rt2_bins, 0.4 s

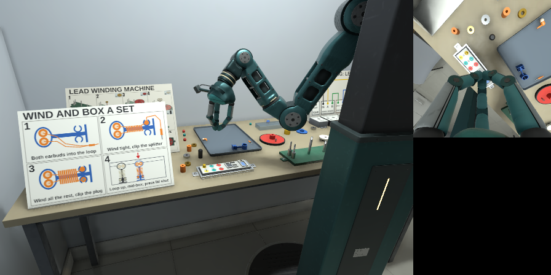R 172 384 161, 2 10 -100, 52 -85 -7, 0, tips 0 -7 153, 7 4 153, -6 4 153. Base. Camera -623 534 468, 91 -13 -40, -13 -99 1

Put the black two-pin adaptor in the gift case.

0 175 70 132 139 127 77 254 128 128 128 128 128 128 127 128 128 128 128 128
